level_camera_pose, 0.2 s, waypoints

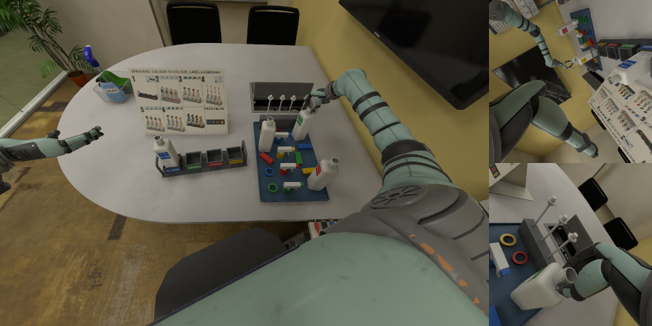R 307 465 592, 0 100 0, -40 0 91, 19, tips 13 24 104, 20 56 105, 5 55 105. L -398 307 277, -3 34 94, -100 0 -3, 81, tips 13 10 103, 18 -89 104, 3 -90 105. Base. Head -24 53. Camera 649, 3 84 54, 100 -3 0
R577616398500600500460500591019t500500500i500500500m500500500 L400577319497534594400500497081t500500500i500500500m500500500 B500500500 E500500

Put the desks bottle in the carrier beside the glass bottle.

R577614398500600500460500591003t501512497i499492498m500494498
